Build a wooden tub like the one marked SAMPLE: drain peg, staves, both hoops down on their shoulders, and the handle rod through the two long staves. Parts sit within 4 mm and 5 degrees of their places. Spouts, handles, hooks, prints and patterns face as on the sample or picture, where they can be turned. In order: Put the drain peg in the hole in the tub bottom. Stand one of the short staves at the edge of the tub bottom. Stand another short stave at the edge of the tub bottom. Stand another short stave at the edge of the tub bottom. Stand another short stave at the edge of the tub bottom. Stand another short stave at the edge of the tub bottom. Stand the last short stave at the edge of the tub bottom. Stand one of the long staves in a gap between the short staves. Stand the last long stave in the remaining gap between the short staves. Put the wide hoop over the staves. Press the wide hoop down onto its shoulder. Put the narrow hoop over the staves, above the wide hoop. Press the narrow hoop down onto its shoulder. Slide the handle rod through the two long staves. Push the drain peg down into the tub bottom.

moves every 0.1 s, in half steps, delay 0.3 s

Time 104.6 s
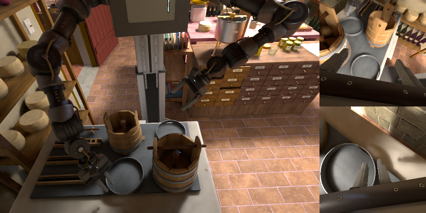C545 R448680321541585467438500422022e402576387 L519632397426564478472500596110e625559428

R501542501
R501538501
R500524500
hold
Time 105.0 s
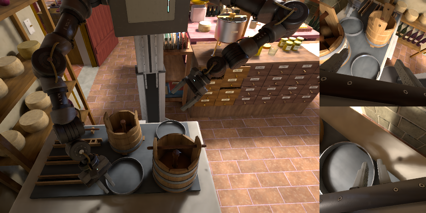C545 R448685321541585467438500422022e406581388 L519632397426564478472500596110e625559428

hold
R500500500500500500478
R500500500
hold
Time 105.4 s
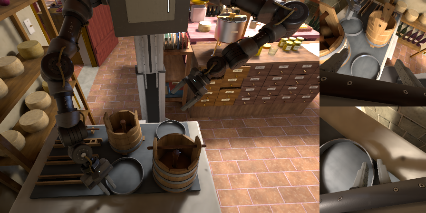C545 R448688321541585467438500422022e409584389 L519632397426564478472500596110e625559428

hold
hold
hold
R500478500 L483502506501494496500
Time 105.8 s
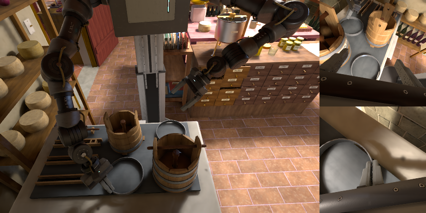C545 R448688321541585467438500422003e409584389 L519632397426564478472500596110e625559428

R500454500 L465506510503488494500
R499426499 L442510519504480490500
R497408503 L428512525505476486492
R499398504 L418510529507472484500
R499398504 L417510531507470484500e373506413
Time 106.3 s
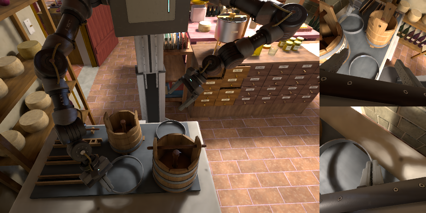C545 R449683321541585467437499422003e405580388 L515633398430566475466500594110e622560426

R500400506 L416512532508470486500e340484406
R500400508 L417512534510470484500e306464407
R499402516 L421510532511470486500e287458427
R498408525501498499500 L425506531510470487500e274454451
